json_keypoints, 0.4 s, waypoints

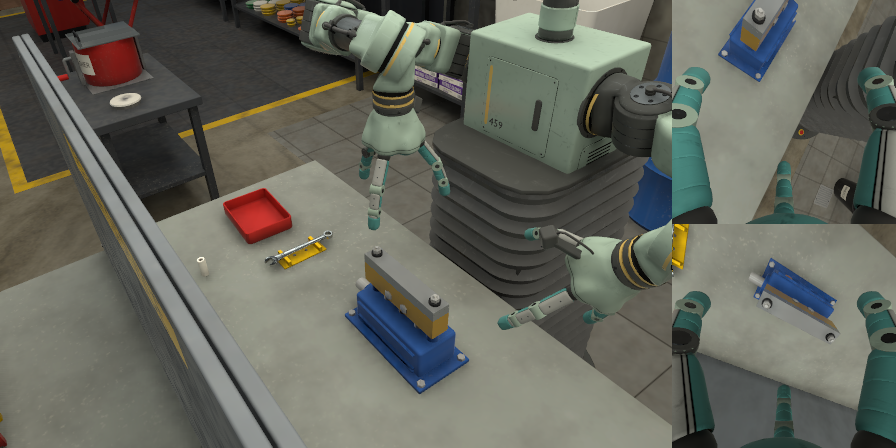R 449 59 293, 0 0 -100, 0 100 0, 142, tips 0 -82 147, 71 41 147, -71 41 147. L 383 315 233, 1 -65 -76, -40 -70 59, 142, tips 0 82 147, 71 -41 147, -71 -41 147. Base. Camera 893 621 777, -40 -69 -60, -83 55 -7
{"right": {"points": [449.4, 59.0, 412.6, 448.8, -22.2, 292.6, 449.1, 139.9, 292.5], "thumb": [0.0, -81.8, 146.7], "index": [70.7, 40.8, 146.7], "middle": [-70.7, 40.8, 146.7]}, "left": {"points": [382.1, 392.3, 324.3, 350.3, 258.0, 280.3, 416.0, 371.5, 185.0], "thumb": [0.0, 82.0, 146.6], "index": [71.1, -41.0, 146.5], "middle": [-71.1, -41.0, 146.5]}, "base": [0.0, 0.0, 0.000]}

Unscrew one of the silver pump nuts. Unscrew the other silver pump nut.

{"right": {"points": [449.3, 59.0, 412.5, 448.7, -22.2, 292.5, 449.0, 139.9, 292.4]}, "left": {"points": [395.3, 291.5, 343.6, 330.4, 200.5, 251.5, 440.2, 311.3, 207.3]}, "base": [0.1, 0.0, 0.000]}
